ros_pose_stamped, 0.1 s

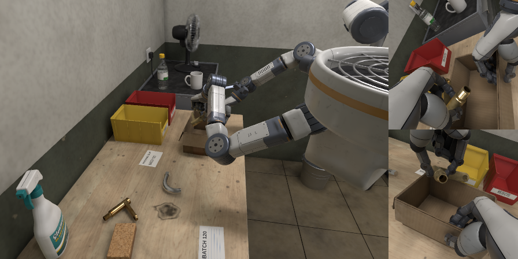R 512 83 994, -25 30 -92, 72 69 3, 7, tips 16 37 123, 21 59 125, 4 59 125, -13 58 122, -27 57 109. L 517 183 1064, 3 6 -100, -97 25 -1, 7, tips 15 -32 123, 16 -63 124, 6 -45 63, -10 -42 56, -22 -42 51. Camera -211 789 1587, 67 -52 -53, -60 -80 2
right_pose: {position: {x: 0.5117, y: 0.0832, z: 0.9940}, orientation: {x: -0.384, y: -0.902, z: -0.090, w: 0.174}}
right_gripper: {position: 0.0070}
right_thumb: {thumb_x: 0.0158, thumb_y: 0.0369, thumb_z: 0.1234}
right_index: {index_x: 0.0210, index_y: 0.0590, index_z: 0.1249}
right_middle: {middle_x: 0.0037, middle_y: 0.0589, middle_z: 0.1251}
right_ring: {ring_x: -0.0128, ring_y: 0.0581, ring_z: 0.1219}
right_little: {little_x: -0.0270, little_y: 0.0573, little_z: 0.1093}
left_pose: {position: {x: 0.5166, y: 0.1827, z: 1.0641}, orientation: {x: -0.611, y: 0.791, z: 0.014, w: 0.028}}
left_gripper: {position: 0.0073}
left_thumb: {thumb_x: 0.0147, thumb_y: -0.0316, thumb_z: 0.1230}
left_index: {index_x: 0.0157, index_y: -0.0633, index_z: 0.1242}
left_middle: {middle_x: 0.0065, middle_y: -0.0446, middle_z: 0.0628}
left_ring: {ring_x: -0.0105, ring_y: -0.0422, ring_z: 0.0561}
left_little: {little_x: -0.0220, little_y: -0.0417, little_z: 0.0512}

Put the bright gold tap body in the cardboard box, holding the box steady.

right_pose: {position: {x: 0.5114, y: 0.0834, z: 0.9932}, orientation: {x: -0.384, y: -0.902, z: -0.090, w: 0.174}}
right_gripper: {position: 0.0000}
right_thumb: {thumb_x: 0.0151, thumb_y: 0.0508, thumb_z: 0.1184}
right_index: {index_x: 0.0206, index_y: 0.0503, index_z: 0.1218}
right_middle: {middle_x: 0.0039, middle_y: 0.0557, middle_z: 0.1238}
right_ring: {ring_x: -0.0126, ring_y: 0.0563, ring_z: 0.1213}
right_little: {little_x: -0.0267, little_y: 0.0570, little_z: 0.1092}
left_pose: {position: {x: 0.5154, y: 0.1832, z: 1.0621}, orientation: {x: -0.608, y: 0.793, z: 0.013, w: 0.032}}
left_gripper: {position: 0.0000}
left_thumb: {thumb_x: 0.0208, thumb_y: -0.0687, thumb_z: 0.1040}
left_index: {index_x: 0.0224, index_y: -0.0260, index_z: 0.1041}
left_middle: {middle_x: 0.0065, middle_y: -0.0447, middle_z: 0.0629}
left_ring: {ring_x: -0.0107, ring_y: -0.0425, ring_z: 0.0557}
left_little: {little_x: -0.0214, little_y: -0.0410, little_z: 0.0512}
